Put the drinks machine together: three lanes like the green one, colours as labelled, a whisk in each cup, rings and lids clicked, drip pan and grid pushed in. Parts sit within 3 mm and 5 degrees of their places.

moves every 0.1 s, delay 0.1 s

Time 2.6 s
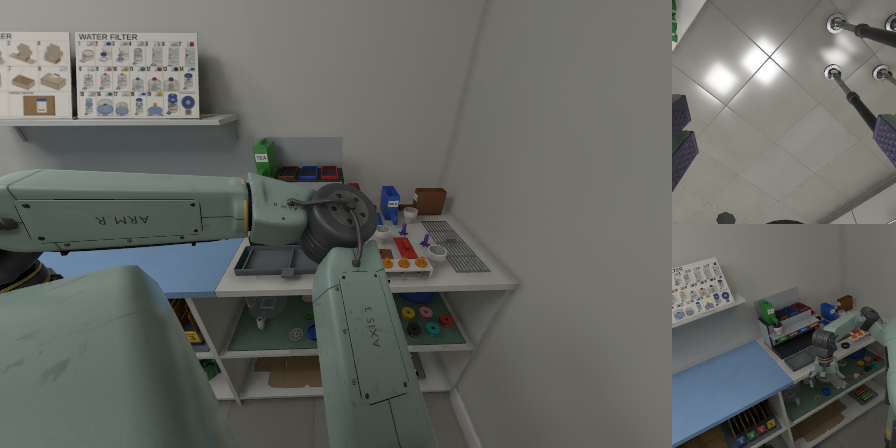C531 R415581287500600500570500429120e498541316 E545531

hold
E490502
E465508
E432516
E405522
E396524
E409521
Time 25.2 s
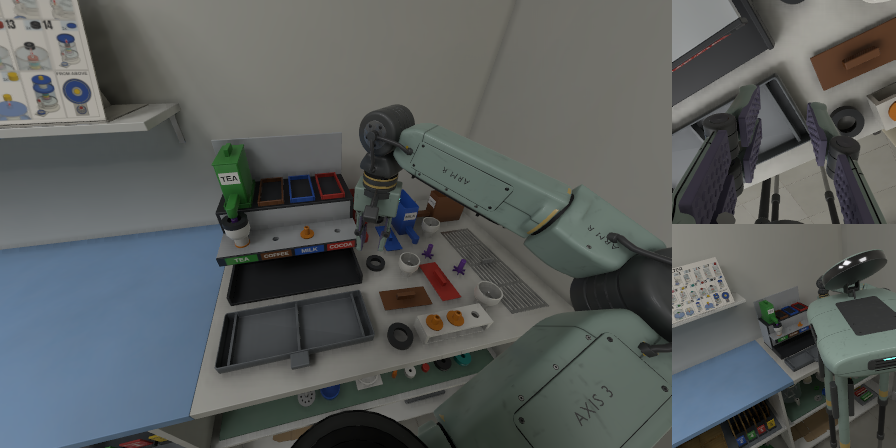C538 R525588340500600501591501459034e583551269 E513538

R558514470499528500500e517508442
R557517471499526500500
R556519472499524500500e506504444
R554522473499521500500e500496446
R551524474499519499500e499501452
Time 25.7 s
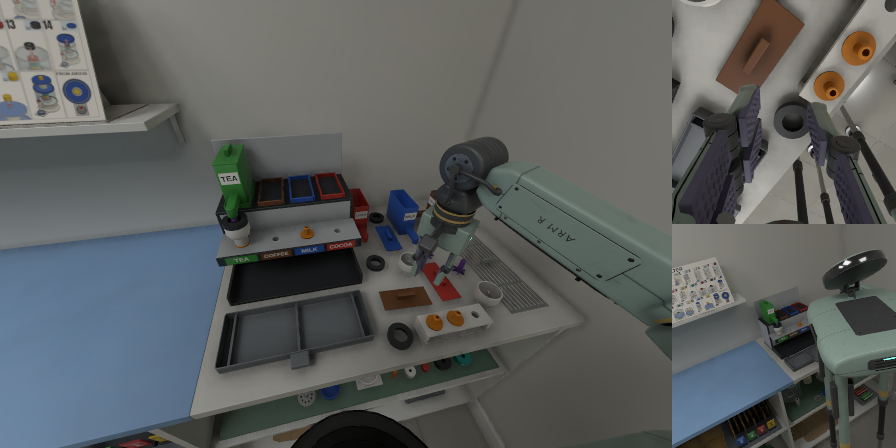C538 R552595325499600501566501425034e588554245 E513538

R540526480500514499500e500510466
R522527489
R509520496500502499500
R502509499
hold
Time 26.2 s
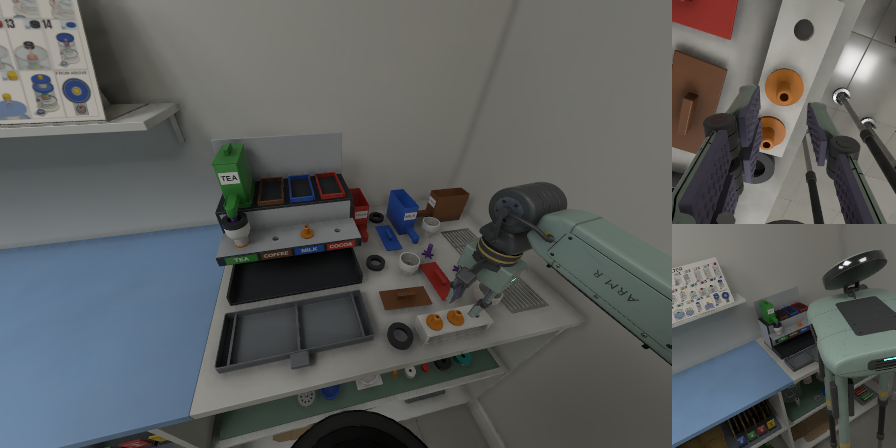C538 R569608317500600500549500413034e588558229 E513538

hold
hold
R499508500
R499516500
R500520500
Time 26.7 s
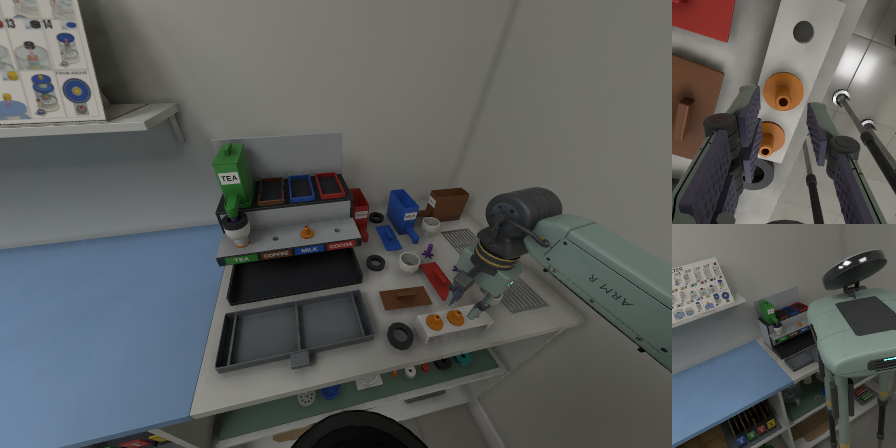C538 R569611317500600500549500413034e589560229 E513538

R500519500
R499517500
R499514500
R500509500
hold
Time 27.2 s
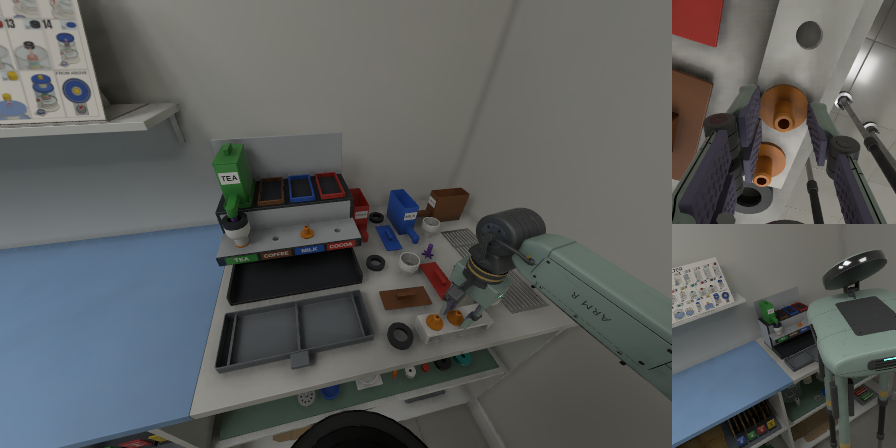C538 R569620317500600500549500413034e590564229 E513538

hold
R500499500500500501475
hold
R500500500
hold
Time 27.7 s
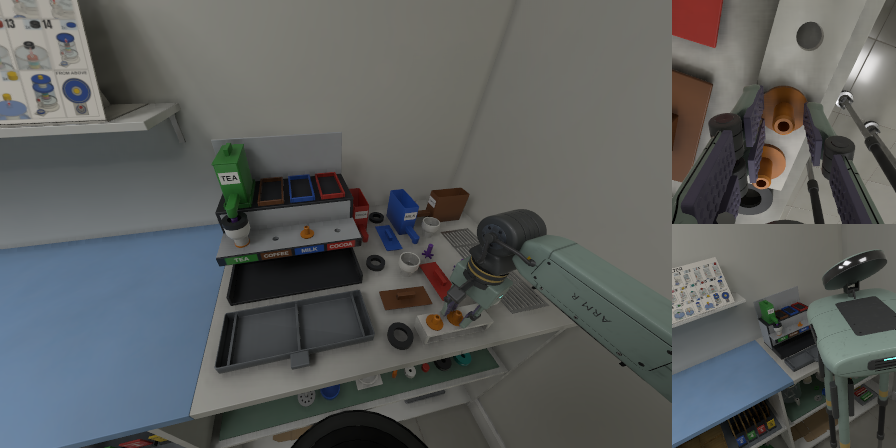C538 R569619317499600500549500413021e590564229 E513538

hold
hold
hold
R500500500500500499495
hold
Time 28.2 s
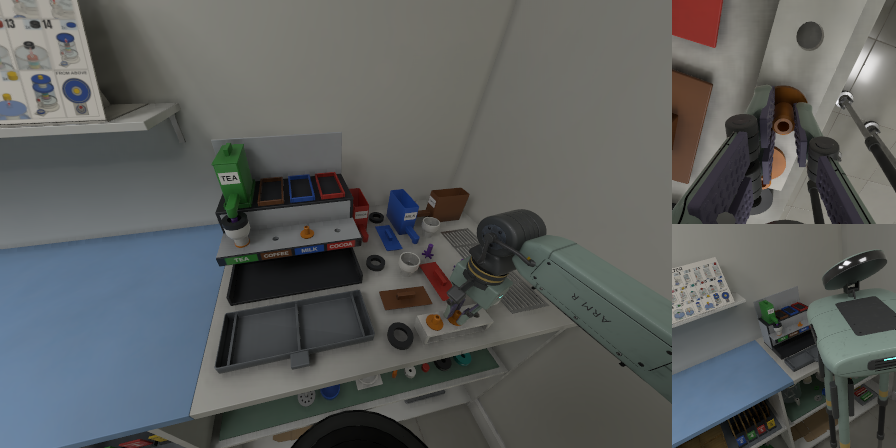C538 R569619317500600500549500413013e590564229 E513538

hold
hold
hold
R500489500
R500477500
R500467501
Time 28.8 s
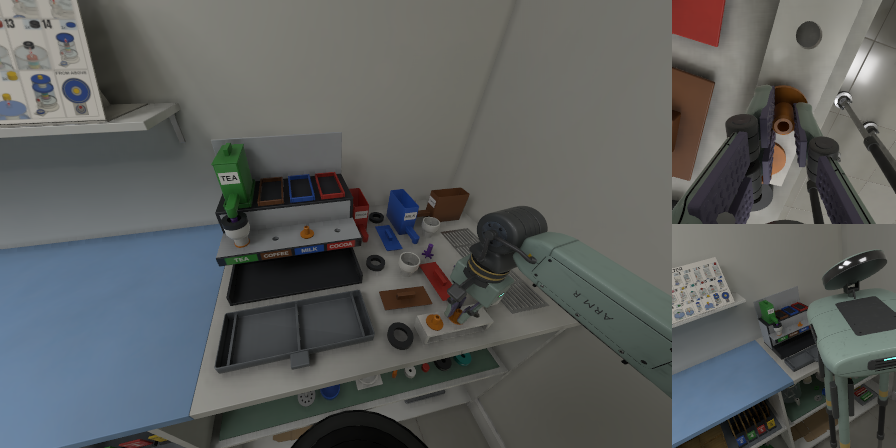C538 R569616317500600500549500413013e589563229 E513538

R497463503499499501500
R485460511499496501500
R473462519500491500500
R462466527500483499500
R456470532500477500500
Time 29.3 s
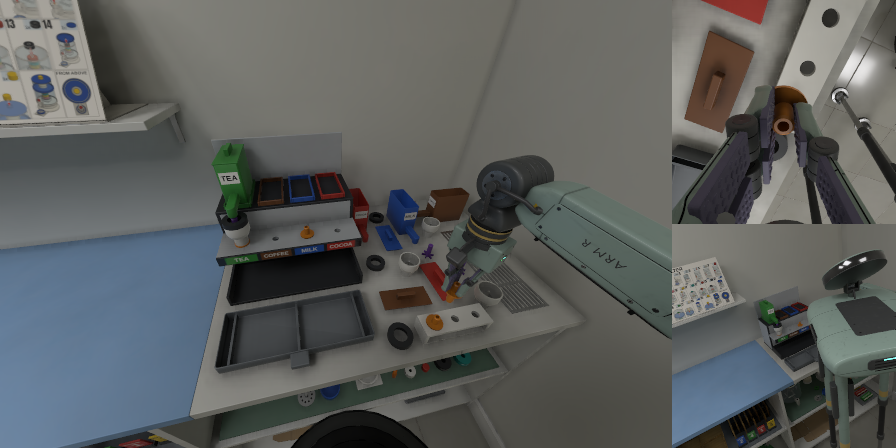C538 R559595324500600500560500420013e588551240 E513538

R453475535500472500500
R452477537501468501500e489490556
R452480537501467501500e485491556
R451482538501466500500e481493557
R450485536501467500500e477495556
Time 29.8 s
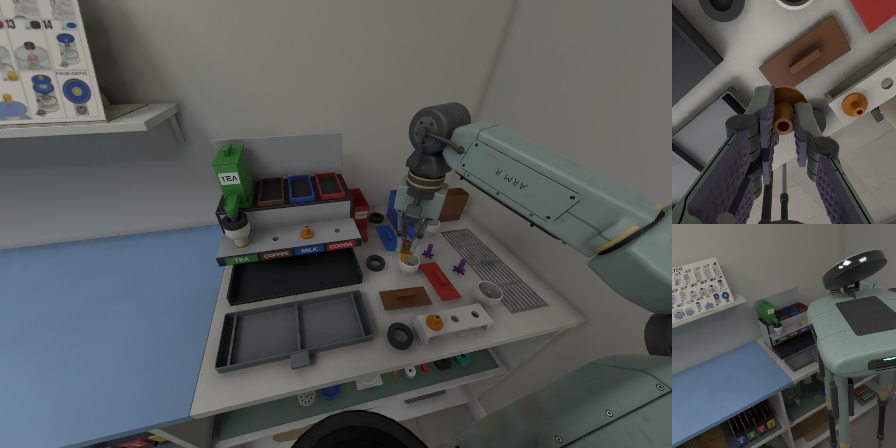C538 R533583343500600500594500465013e581546270 E513538

R449486536501468500500
R448489537501470500500
R450494536501474500500
R453498534500480501500
R459503530501487500500
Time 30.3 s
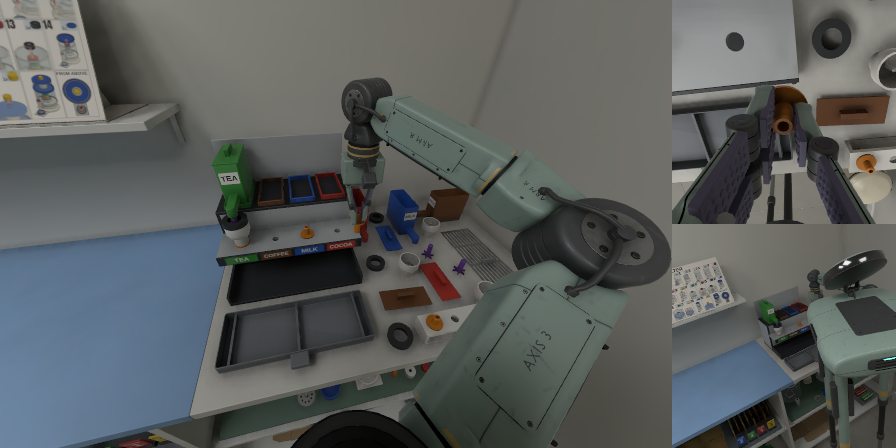C538 R507578362500600499599500515013e564545298 E513538

R475510519
R488514510501499500500
R497511504
hold
hold
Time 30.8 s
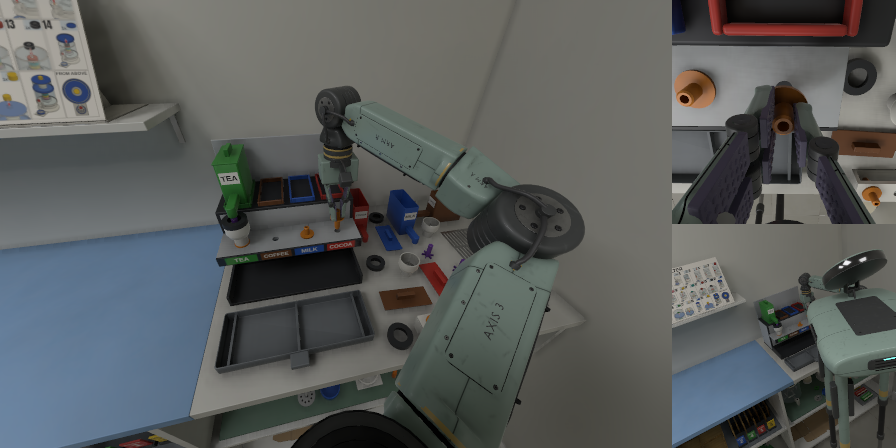C538 R499583368500600500598500520013e559547304 E513538

hold
R501505500
R501510500
R501513500
R500513499
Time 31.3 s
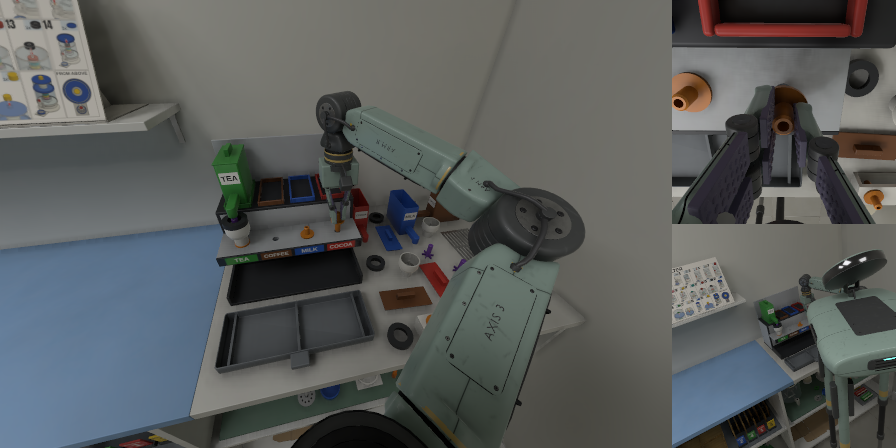C538 R500586368500600500598500520013e559548304 E513538

R500513499
R500514500
R500514500
R500512500
R500507500
